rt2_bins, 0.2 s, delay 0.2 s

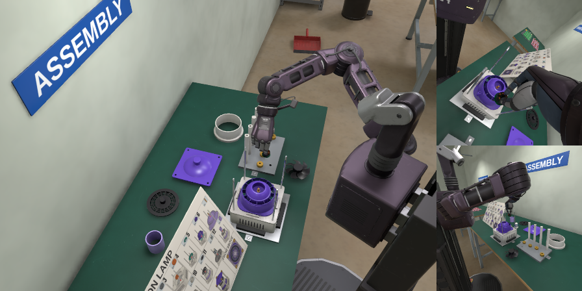R 379 0 246, -2 -1 -100, -45 89 0, 2, tips 13 28 104, 13 49 105, 5 37 57, -8 35 50, -18 34 46. Base. Camera -56 643 1124, 48 -47 -74, -73 -68 -3

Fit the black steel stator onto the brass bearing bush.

0 119 148 106 128 129 133 255 128 128 128 128 128 128 128 128 128 128 128 128 128 128 128 128 128 128
